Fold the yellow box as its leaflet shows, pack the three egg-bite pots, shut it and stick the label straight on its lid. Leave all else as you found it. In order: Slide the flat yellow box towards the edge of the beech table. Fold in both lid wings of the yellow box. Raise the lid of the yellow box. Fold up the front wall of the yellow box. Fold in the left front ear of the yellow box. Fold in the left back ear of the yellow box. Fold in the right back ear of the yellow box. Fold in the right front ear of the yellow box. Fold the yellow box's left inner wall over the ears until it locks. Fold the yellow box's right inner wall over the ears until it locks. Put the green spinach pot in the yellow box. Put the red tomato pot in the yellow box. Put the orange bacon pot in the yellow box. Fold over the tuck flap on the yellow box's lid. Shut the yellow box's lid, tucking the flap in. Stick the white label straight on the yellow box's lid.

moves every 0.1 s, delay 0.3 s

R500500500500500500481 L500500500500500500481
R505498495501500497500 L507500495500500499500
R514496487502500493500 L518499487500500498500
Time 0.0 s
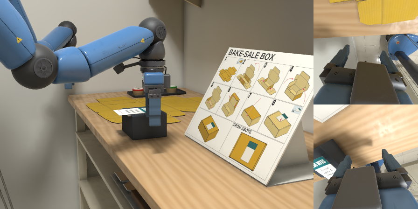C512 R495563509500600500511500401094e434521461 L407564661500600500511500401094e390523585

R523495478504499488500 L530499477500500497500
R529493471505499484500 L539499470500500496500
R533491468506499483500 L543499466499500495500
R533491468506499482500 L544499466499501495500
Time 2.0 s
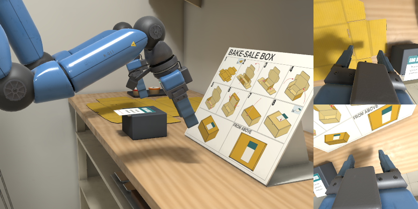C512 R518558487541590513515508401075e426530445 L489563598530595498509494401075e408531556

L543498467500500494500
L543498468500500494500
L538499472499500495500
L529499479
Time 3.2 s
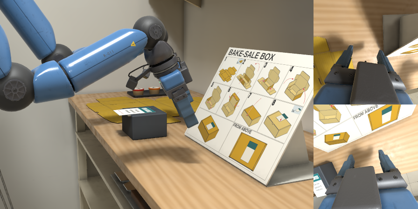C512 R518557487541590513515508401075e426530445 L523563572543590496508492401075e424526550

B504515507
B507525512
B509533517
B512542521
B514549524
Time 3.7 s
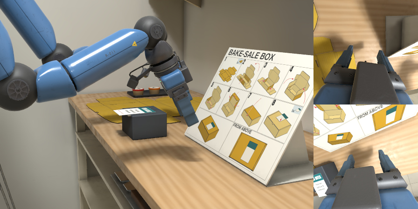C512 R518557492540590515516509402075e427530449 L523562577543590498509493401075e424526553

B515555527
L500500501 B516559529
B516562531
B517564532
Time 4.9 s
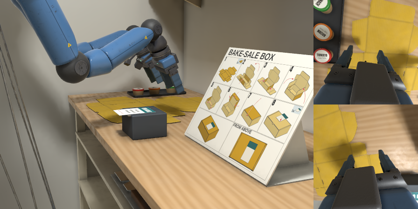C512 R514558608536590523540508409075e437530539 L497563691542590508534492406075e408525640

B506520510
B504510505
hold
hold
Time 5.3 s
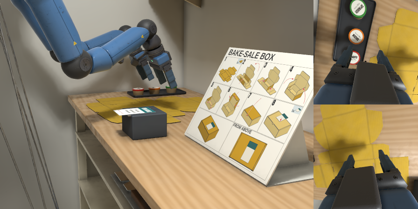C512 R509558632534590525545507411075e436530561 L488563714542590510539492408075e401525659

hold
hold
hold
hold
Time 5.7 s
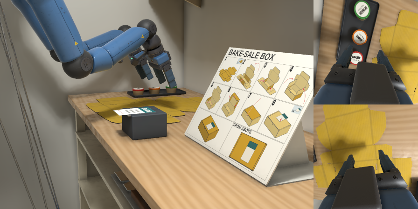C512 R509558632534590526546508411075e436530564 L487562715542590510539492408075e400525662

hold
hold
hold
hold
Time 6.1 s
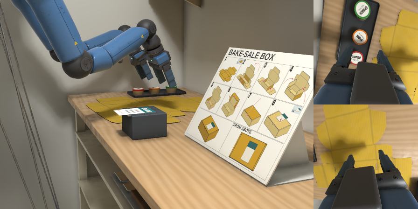C512 R509558634534590526546508411075e436530564 L487563716542590510540492408075e400526662

R509505500 L509505494
R520512500 L519512488
R530518500 L529517482
R536521499 L535521478
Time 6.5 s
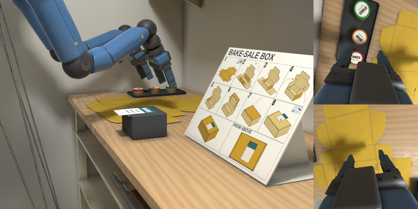C512 R510558633534590526546508411075e436530564 L488563715542590510540492408075e400525662

R538522498 L537521476
R538521498 L534520476
R537521499 L527516481
R535520499 L519511487
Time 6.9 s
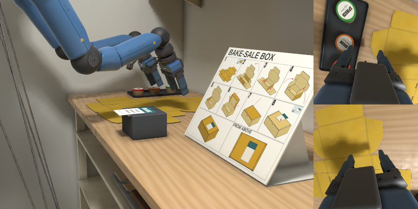C512 R523566633534591526546508411075e442527566 L501571707541590510540492408075e406523661

R529516499 L510505493
R521511500
R510506500 L500500500
hold
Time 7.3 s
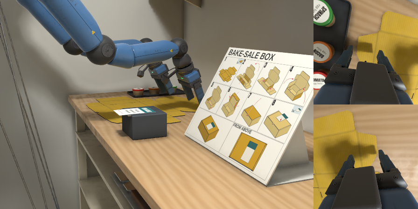C512 R539575632534591526546508411075e453519570 L512577699541590510540492408075e415518659

R500499499
hold
hold
hold
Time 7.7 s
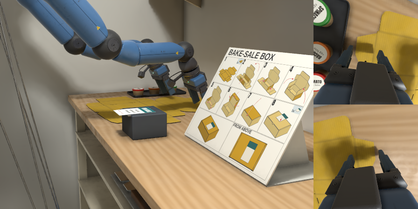C512 R543578632534590526546508411075e458515571 L512578699542590510539492408075e415518659

R499504502 L500504499
R499508503 L500508499
R499510504 L501509498
R499509504501499499500 L501508498
R498505504 L502505497
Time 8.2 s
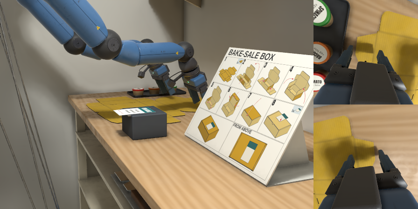C512 R543578632534590526546508411075e458515572 L512578699542590510539492408075e415517659

R497502505500500500500 L502502495
R496502507 L503501494
R496501508 L503500495
R497499507 L503498495
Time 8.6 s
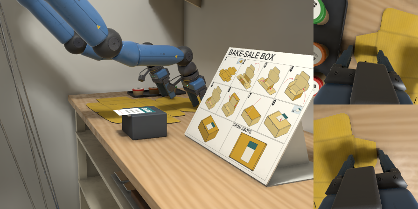C512 R543581634535590526546508412075e458514572 L512582698542590510540492408075e416517659

R497497506 L503496495499501499500
R497493506 L502493494
R496489506 L502490493
R496487506 L503488493
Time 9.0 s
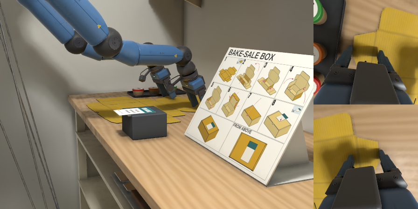C512 R542582635535590525546506411077e458514574 L513581697541590512540494409077e416517658

R498487503502499501500 L502486496498500499500
R497485505503499501500 L502485495497501499500
R496484507504498502497 L502484493497502499497
R495483510504498502500 L504483490496502498500
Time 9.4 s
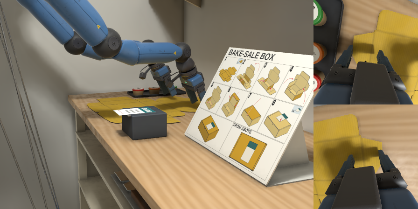C512 R541578637535590526546507412075e458514574 L514578695542590510539492408075e416518657

R493483511505498502500 L505483487495503497500
R492485513506497503489 L506485485494503497489
R492489515507496504479 L507488484493503497479
R492493517508496504500 L508493483492504496500
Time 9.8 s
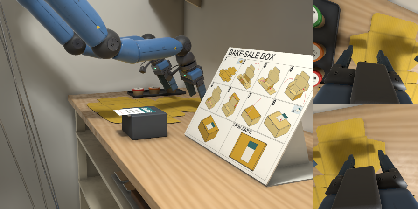C512 R540571640532589531548513413072e457515573 L515571692544590505537487408072e416518657

R491500517508495504488 L509500483492505495488
R492509516 L508509485494503497500
R494517514501500500497 L507518487499501500497
R495524511497502498500 L506525490504498502500
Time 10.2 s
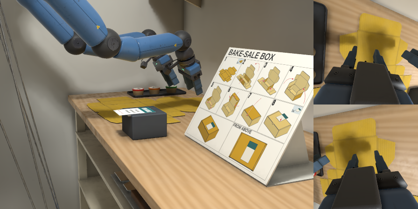C512 R536566646526587542552525418051e457514574 L518566685548587493531476408051e416517657

R497528507493504497500 L504527493507496503500
R498523505493504497500 L502523495507496503500
R499514503496502497500 L501515497505498502500
R500500498 L499500502502499501500
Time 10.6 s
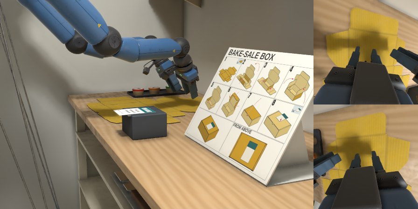C512 R534573653524586544552527419036e458512577 L521573679549587491529473408036e418516656

R503487493499500500500 L497487506
R507480486498501500500 L493481512501499501500
R508480481498501499513 L490482517503499502497
R506486482502499502500 L490491522506497505500
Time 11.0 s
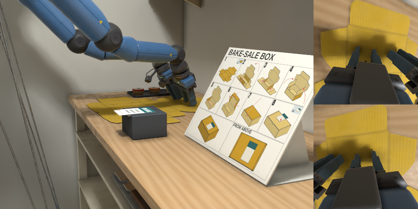C512 R534579653529588537550519416036e458511580 L522578678547589499534481408036e419516654

R503491487505497505530 L490500523509495508494
R501494490507496507500 L493504518509495508500
R499494491509495508540 L495505512507496506470
R497494491512497509500 L497502506504498504500
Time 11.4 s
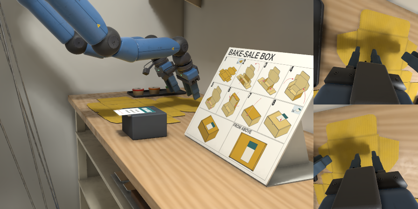C512 R536572647528589537550519416036e457513576 L518573685543590504536487408033e418517655

R494496491513499510520
R491497491513500511500
R491496492514501511508
R492496492515502511500
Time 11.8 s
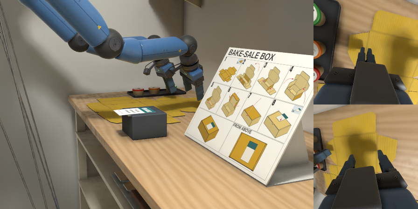C512 R536569643516585550551536422076e459515570 L516575691534593516542500409001e421514655

R493497491514502511503 L500499501500500499500
R495497492514502510500 L499494500501500497500
R496499495515502510500 L498487499503500494500
R497501497515503509500 L497481498505500491500
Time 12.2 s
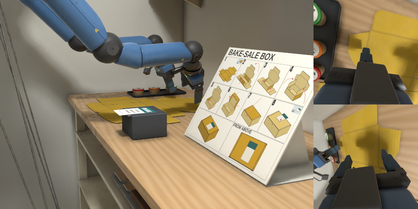C512 R532568639503574567542560432090e459518563 L516575691534593516542500409000e421514655

R499501499515504508500 L496478498505500489500
R500503500516504508500 L496481498504500490500
R501503499515504508500 L497486499503500493500
R501503499512504507500 L499493500502500497500
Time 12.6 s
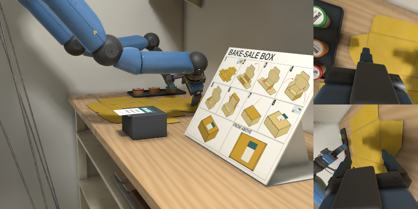C512 R531567637497557582530579447093e460519558 L515569691542589520542500409000e415519653

R501502499508503505500
R501501500504501502500
R500500500
R499500500500500500500
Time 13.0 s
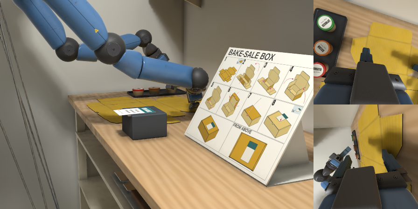C512 R531569637496537593517592464093e463517557 L514563690551583524542500409000e409524651

hold
hold
hold
R501499499496500498481 L500501501500500500540
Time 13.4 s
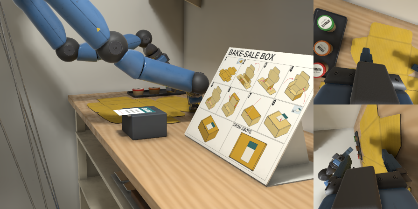C512 R531569636497534594515593467093e464517557 L514563691551583524542500409000e409524651

R503498499492500495500 L500503502499500500540
R504498499489500493500 L499505503498500501540
R505498498487500492500 L498506504498501502540
R505499497485500492500 L498507504498501502540
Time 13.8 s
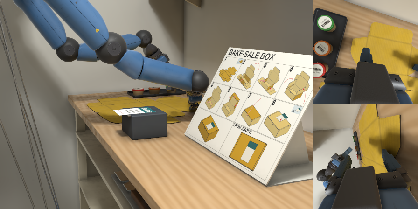C512 R531569636498538593517591463093e463517556 L514564691551583524542500409000e409524651

R506498497485501492500 L499507504498501501540
R506499497485501492500 L500507503498501501540
R506500497485500492500 L499507504498501502529
R506500497485500492500 L499506504498500502500
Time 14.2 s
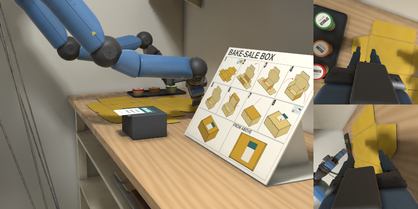C512 R534568635503556583527579445074e459520557 L514567692549585521541498409039e410523652

R507501497485500491500 L499507504498500502500
R507503497485500491500 L499507504498501501500
R507503496485500492500 L499506504498501501500
R508505497485500492500 L499507504498501502500
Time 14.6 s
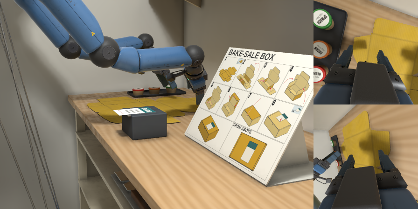C512 R536568634511572568535561429074e458520559 L513570694547587517541496409075e412522654

R508507497486500492500 L499507504498501502500
R507509498485500492500 L499507504498501502500
R507511498485501491500 L499507504498501502500
R506513499485500491500 L499506504498500501500
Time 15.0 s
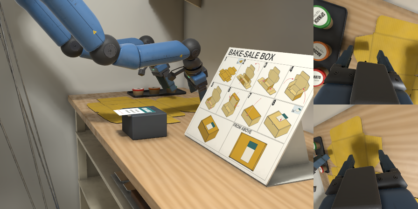C512 R540570632521584550542539418074e457519563 L513573696545588514539495408075e413520656

R504514500486500492500 L499507503498500501500
R502513500492500495500 L499509502
R500512500 L500511500
R500512500 L500512499
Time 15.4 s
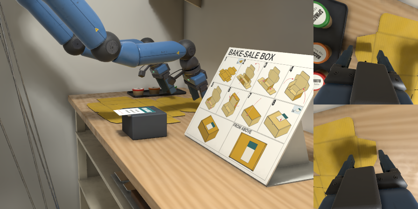C512 R543576632532590530545513412074e457517569 L513577698543590511539493408075e415518658

R500511500 L501511499
R499507500 L500507499
hold
hold
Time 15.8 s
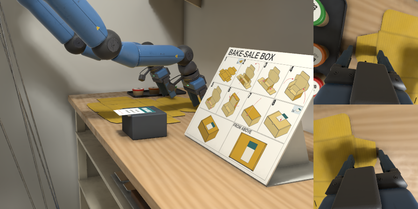C512 R543581632535590526545508411074e458515571 L513582698542590510539492408075e416517659

R499503503 L501503497
R498502505 L503501494
R496501507 L504501492
R496501508501500501500 L504501492
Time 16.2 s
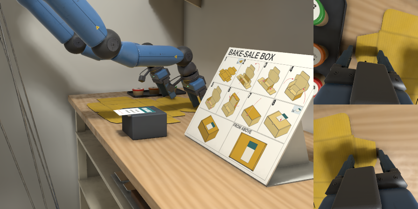C512 R543582632536590526545507411075e458515572 L513582698543590511539493408075e416517659

R497501507 L503501493
R496501508 L503501493
L503500493498501500500
hold
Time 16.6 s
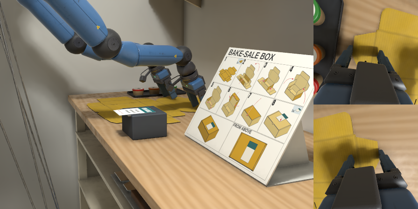C512 R542582633535590524545507411076e458515573 L514582696542590512539494408077e417517658

hold
R496499507 L503499493
R496497507 L503497493
R497495507 L503495493
R497493507 L503493493
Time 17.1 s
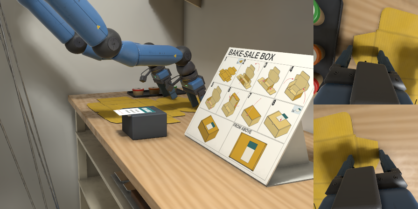C512 R542582634536590523544505411077e458514573 L514582696541590512539494408078e417517658

R496491508 L503492492
R497491504 L501492496
R499491501 L501491498499500499500
R499489502501499501500 L501488497498501499500
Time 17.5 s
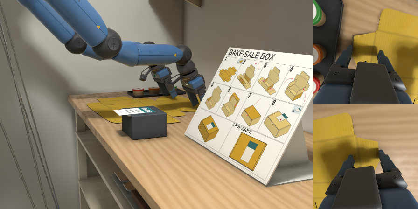C512 R542580635535590524545507411074e458515573 L514580695541590511539494408075e417517657

R498487503502499501500 L501487496497501499500
R497486504503499501500 L502486496498501499500
R497492503502499501500 L501491497499501499500
R499497501
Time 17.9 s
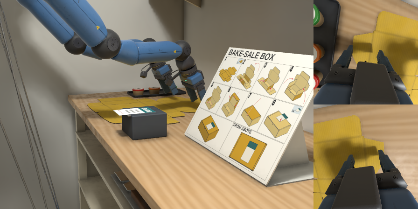C512 R541576636534590526545508411074e457515573 L515576693542590509538491408075e416517657

hold
hold
hold
hold
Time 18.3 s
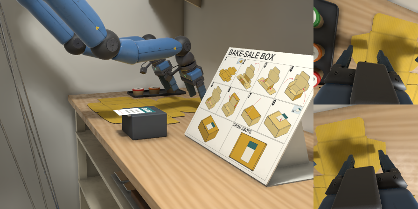C512 R540572637533590529546511412074e457515573 L515572692544590507537489408075e416518657

hold
hold
L500499500
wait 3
R504502496499501500500 L502506508501500502500
R508505492498502500500 L504512514502499503500
R511508489497502500500 L503517513502499503500
R512510487497502500500 L501519508
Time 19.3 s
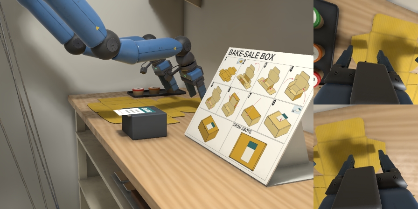C512 R540572637533590529546511412074e457515573 L515572692544590507537489408075e416517657

R510512489498502500500 L501515504
R506515492 L500511500
R502514496499501499500 L501505496501500500500
R499511500 L502502494
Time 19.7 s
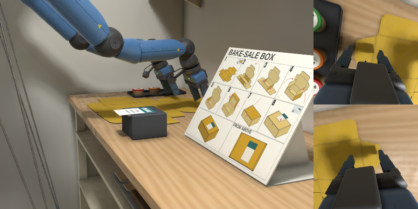C512 R545576633534591525544508410074e460513573 L517579697540591509538493408075e421512660

R498506504500500500500 L503502492
R498502505 L503501492
R497502507
R497502507
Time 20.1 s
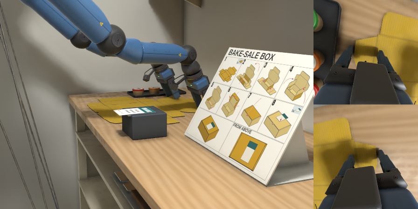C512 R546582631535591523543506410074e461512573 L517582697540591511538494408075e422511660

R497502507 L501500498
R497501507 L502498498
R497500506 L502496497
R497498506 L502495497
